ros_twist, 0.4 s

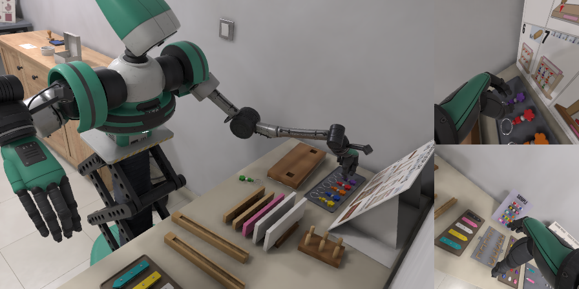R 415 -435 316, 0 0 -100, 100 0 0, 96, tips 15 -12 123, 21 106 124, 4 106 125, -13 107 122, -28 104 102. L 624 510 35, 14 4 -99, -3 -100 -4, 19, tips 15 -30 125, 24 -64 125, 6 -64 125, -10 -40 66, -21 -39 60. Base. Camera 902 -585 738, -55 65 -52, 74 67 6

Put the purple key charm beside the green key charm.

right_twist: {linear: {x: 0.000, y: 0.000, z: 0.000}, angular: {x: 0.00, y: 0.00, z: 0.00}}
right_gripper: {position: 0.096}
right_thumb: {thumb_x: 0.000, thumb_y: 0.000, thumb_z: 0.000}
right_index: {index_x: 0.000, index_y: 0.000, index_z: 0.000}
right_middle: {middle_x: 0.000, middle_y: 0.000, middle_z: 0.000}
right_ring: {ring_x: 0.000, ring_y: 0.000, ring_z: 0.000}
right_little: {little_x: 0.000, little_y: 0.000, little_z: 0.000}
left_twist: {linear: {x: 0.000, y: 0.000, z: -0.031}, angular: {x: 0.00, y: 0.02, z: 0.00}}
left_gripper: {position: 0.019}
left_thumb: {thumb_x: 0.000, thumb_y: 0.000, thumb_z: 0.000}
left_index: {index_x: 0.000, index_y: 0.000, index_z: 0.000}
left_middle: {middle_x: 0.000, middle_y: 0.000, middle_z: 0.000}
left_ring: {ring_x: 0.000, ring_y: 0.000, ring_z: 0.000}
left_little: {little_x: 0.000, little_y: 0.000, little_z: 0.000}
cmd_vel: {linear: {x: 0.000, y: 0.000}, angular: {z: 0.000}}
